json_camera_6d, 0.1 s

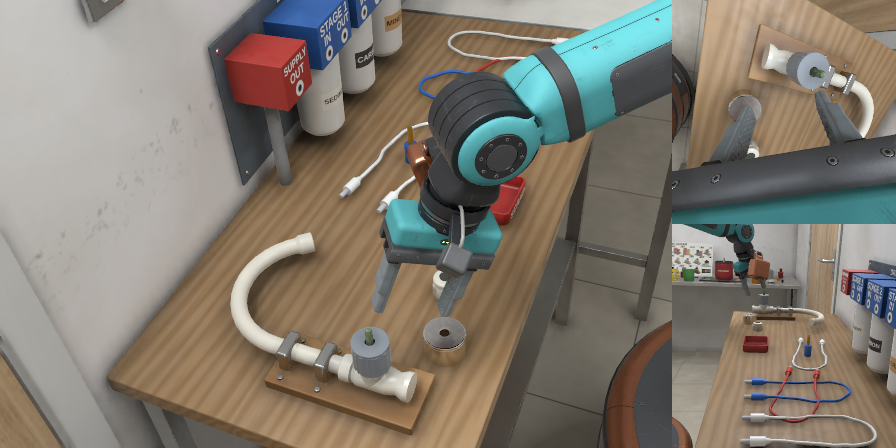R 85 84 833, -22 77 60, -97 -9 -25, 66. Camera 755, -11 -74 -67
{"arm": {"position": [0.085, 0.084, 0.833], "rotation": [0.135, 0.637, -0.759, -0.965, -0.089, -0.246], "gripper": 0.066}}

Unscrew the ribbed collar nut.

{"arm": {"position": [0.062, 0.091, 0.823], "rotation": [-0.384, 0.569, -0.727, -0.920, -0.306, 0.246], "gripper": 0.066}}
